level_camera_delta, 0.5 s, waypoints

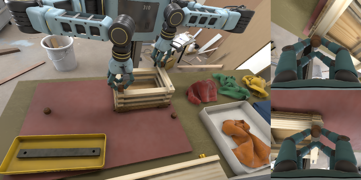R -17 390 359, 0 100 0, -96 0 -28, 19, tips 18 -17 130, 19 18 131, -19 6 127, -19 -5 127. L 169 390 537, 0 100 0, -71 0 -70, 19, tips 19 17 131, 19 -18 131, -19 -5 128, -19 6 128. Base. Camera 551, 9 76 65, 99 -12 0

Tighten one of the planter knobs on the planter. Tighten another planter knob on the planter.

R522500494500644500486t500515494i500475489m500487493r500513493 L523500505500644500485t500484494i500525489m500514493r500486493 B500500500
